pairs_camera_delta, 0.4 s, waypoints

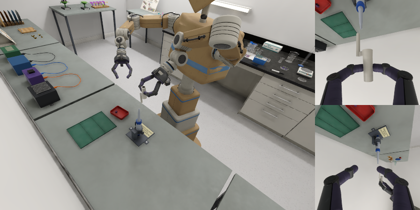R -212 -174 935, 11 96 -27, 98 -5 19, 46, tips 0 -32 146, 0 31 146. L -73 -57 722, -73 69 3, 54 60 -60, 13, tips 0 16 128, 0 -13 130. Base. Camera 808, 9 -73 -68

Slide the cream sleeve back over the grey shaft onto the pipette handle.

R: position x=+0 y=-1 z=+1 rotation rx=-0.3 ry=-0.1 rz=+0.0 grip=+1 thumb thumb_x=+0 thumb_y=+0 thumb_z=-1 index index_x=+0 index_y=-1 index_z=+0 | L: position x=-27 y=+32 z=+41 rotation rx=-1.2 ry=-1.5 rz=+1.5 grip=-13 thumb thumb_x=+0 thumb_y=-21 thumb_z=-14 index index_x=+0 index_y=+31 index_z=-25 | base forward=+0 left=+0 turn_left=+0.1
